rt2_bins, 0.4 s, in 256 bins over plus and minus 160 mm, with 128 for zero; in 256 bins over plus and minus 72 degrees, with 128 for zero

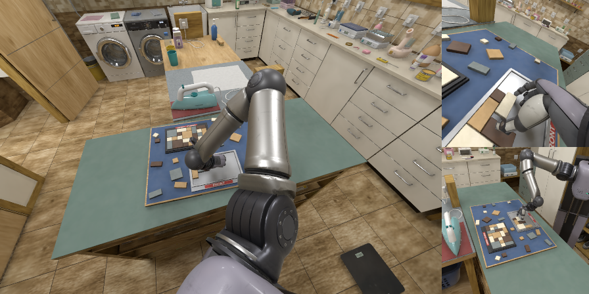R 320 -365 39, 37 -20 -91, -69 -71 -13, 40, tips 13 4 105, 13 75 105, 5 37 62, -8 34 55. Base. Head -57 52. Camera 91 -65 633, 34 -51 -79, -84 -55 0

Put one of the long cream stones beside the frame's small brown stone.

0 132 131 128 128 128 128 129 128 128 128 128 128 128 128 128 128 128 128 128 128 128 128 128 128
